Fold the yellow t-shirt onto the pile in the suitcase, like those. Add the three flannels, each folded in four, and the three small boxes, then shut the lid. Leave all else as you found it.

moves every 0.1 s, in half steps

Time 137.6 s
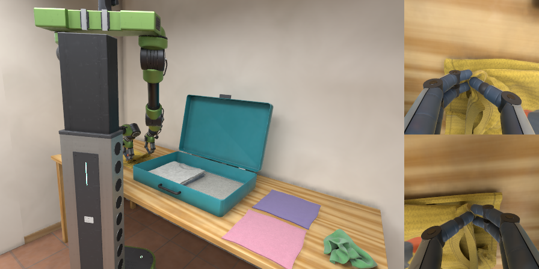C513 R401645688500600500583500444000t500495641i512507644m488508645e428560597 L372645645500600500417500556000t500504641i512493644m488492645e330570572

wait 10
R507502496 L506504494
R512508493 L510508489
R519512489 L514512485
R521514488t500519489i500482491m500482491 L516514484t500481489i500517491m500518491
R522514490t500517491i500484493m500484493 L518514483t500484492i500515493m500516493
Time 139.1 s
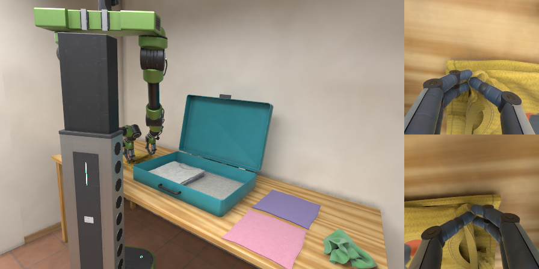C513 R404647686500600500583500444000t500495641i512507644m488508645e429560596 L374647643500600500417500556000t500505641i512492644m488492645e330570572

R520512491t500516492i500486493m500485493 L516512484499500498500t500486492i500514493m500515493
R517508490499500498500t500511495i500490495m500489495 L514508485t500491496i500510496m500511496
R514504492t500498501i500500499m500500499 L512506488498500497500t500503501i500499500m500500499
R512502493498500497500t500490504i500507502m500507502 L508504490t500511504i500493502m500494501
R510500494t500488504i500509502m500508502 L508502493498500497500t500512504i500492502m500492501
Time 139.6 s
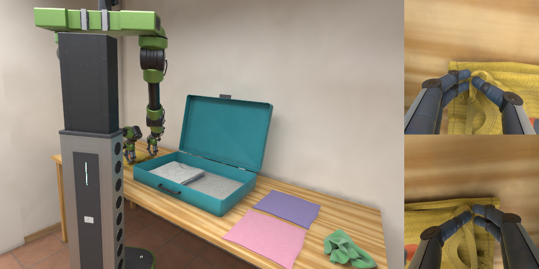C513 R407649685501600499583499444006t500489644i512511646m488512646e430561596 L376649641501600499417501556005t500511644i512489646m488489646e331570573

R508500493498500497500t500486503i500510501m500510501 L508500493t500514503i500491501m500490501
R508500493t500494501i500505500m500505500 L508500493498500497500t500507501i500495500m500494501
R508500493498500497500t500495500i500505500m500505500 L508500493t500505500i500494500m500495500
R508500493i500504500m500504500 L508500493498500497500t500503500i500495500m500496500
R506500494498500497500t500496500i500505500m500505500 L507500492498500497500t500504500i500495500m500495500
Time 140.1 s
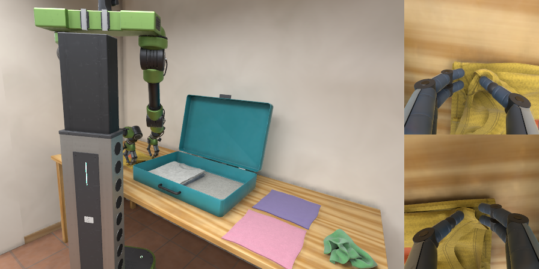C513 R409649684503600498583496444026t500478646i512520646m488521646e430561595 L378649640503600498417504556026t500522646i512479647m488479646e331570573

R506500494t500497500i500504500 L508500493498500497500t500504500i500496500m500496500
R508500493498500497500t500495500i500505500m500505500 L507500492t500505500i500495500m500495500
R509498492498500497500 L508500493498500497500m500496500
R510500489498500497500t500495500i500505500m500505500 L508500490t500505500i500495500m500495500
R514500487498500497500 L512500488498500497500i500496500m500496500
